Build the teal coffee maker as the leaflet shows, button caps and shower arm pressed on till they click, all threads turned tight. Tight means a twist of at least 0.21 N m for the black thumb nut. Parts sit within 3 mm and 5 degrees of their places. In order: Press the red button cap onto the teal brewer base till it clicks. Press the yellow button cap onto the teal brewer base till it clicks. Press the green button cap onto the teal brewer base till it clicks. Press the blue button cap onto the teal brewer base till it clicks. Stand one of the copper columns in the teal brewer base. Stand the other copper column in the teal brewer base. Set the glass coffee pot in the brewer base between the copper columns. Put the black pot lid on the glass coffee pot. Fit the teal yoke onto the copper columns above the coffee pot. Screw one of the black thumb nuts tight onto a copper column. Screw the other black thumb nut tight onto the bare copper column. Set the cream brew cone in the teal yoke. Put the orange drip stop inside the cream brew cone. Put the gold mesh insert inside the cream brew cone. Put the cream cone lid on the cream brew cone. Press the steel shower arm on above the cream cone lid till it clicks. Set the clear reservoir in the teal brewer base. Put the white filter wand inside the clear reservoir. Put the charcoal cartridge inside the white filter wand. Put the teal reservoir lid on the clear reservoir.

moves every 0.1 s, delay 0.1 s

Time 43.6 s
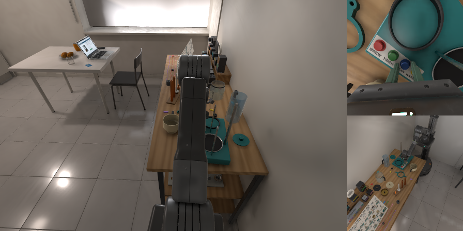C541 R535681438499600500562500422031e515559372

R500493500
R500497500500500500500
hold
hold
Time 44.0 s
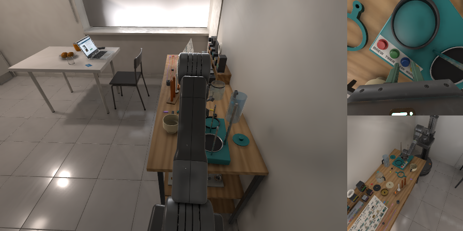C541 R535678438500600500563500422031e515558371

R500499499500500500469
hold
hold
hold
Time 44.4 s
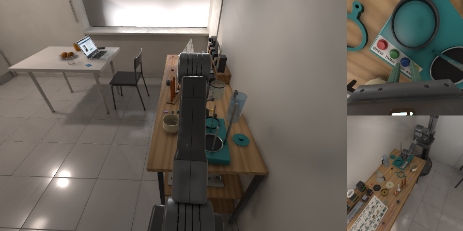C541 R536678438500600500563500422014e515558371

hold
hold
R500500499
R500503499
R500506499
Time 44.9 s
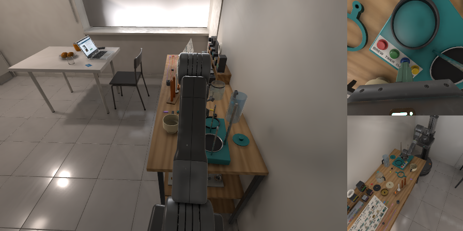C541 R536678438500600500563500422000e515558371

R499507499
R499506499
R500506499
R500508499
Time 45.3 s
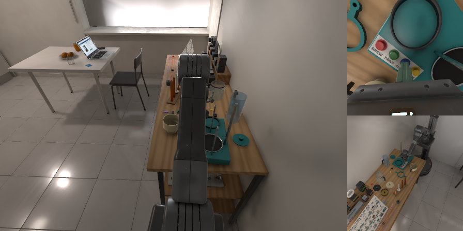C541 R535681438500600500563500422000e515559373

R500511499
R500512499
hold
hold
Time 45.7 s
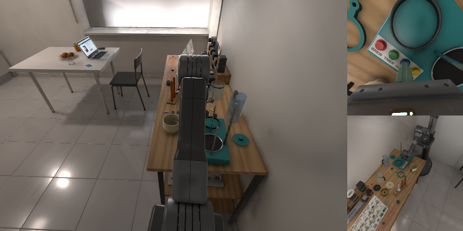C541 R536681439500600500563500422000e515560374

R500501499
R500488499
R500468497500498500500
R499451494501496500500
R499446493501495500500
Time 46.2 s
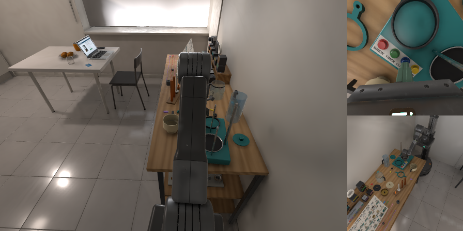C541 R535675437500600499564499423000e515556369

R499447493500494500500
R499449490499492500500
R498449487500489500500
R498450484500486500500
